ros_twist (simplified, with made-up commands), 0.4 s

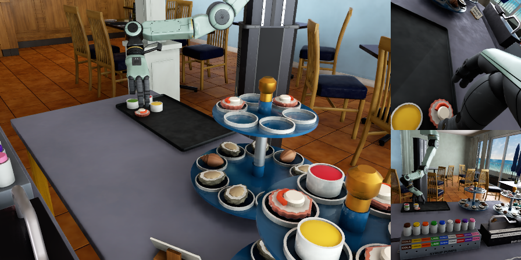R 210 -570 79, 1 0 -100, 100 8 1, 78, tips 19 7 149, 31 104 150, 9 105 150, -13 48 80. Base. Camera 1436 -491 517, -90 9 -43, 10 100 1

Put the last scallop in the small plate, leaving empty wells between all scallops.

twist: {linear: {x: -0.023, y: -0.011, z: -0.032}, angular: {x: -0.01, y: 0.00, z: 0.06}}
gripper: {position: 0.078}
thumb: {thumb_x: 0.000, thumb_y: 0.000, thumb_z: 0.000}
index: {index_x: 0.000, index_y: 0.000, index_z: 0.000}
middle: {middle_x: 0.000, middle_y: 0.000, middle_z: 0.000}
ring: {ring_x: 0.000, ring_y: 0.000, ring_z: 0.000}
cmd_vel: {linear: {x: 0.000, y: 0.000}, angular: {z: 0.000}}
